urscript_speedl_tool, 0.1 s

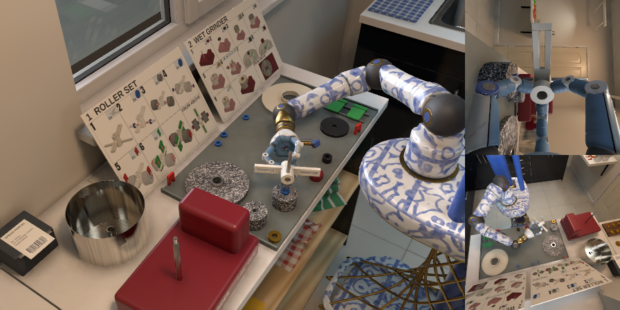R 159 993 1030, -5 -3 -100, -48 -88 5, 29, tips 0 -23 132, 20 10 132, -20 10 133. Base. Camera 1961, 1 67 74, 100 -1 0

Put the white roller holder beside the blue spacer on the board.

speedl(in_tool([0.004, -0.014, 0.009, 0.00, 0.00, 0.00]), a=5)
rq_move(230)
set_thumb([0.000, 0.000, 0.000])
set_index([0.000, 0.000, 0.000])
set_middle([0.000, 0.000, 0.000])
set_base([0.000, 0.000, 0.00])
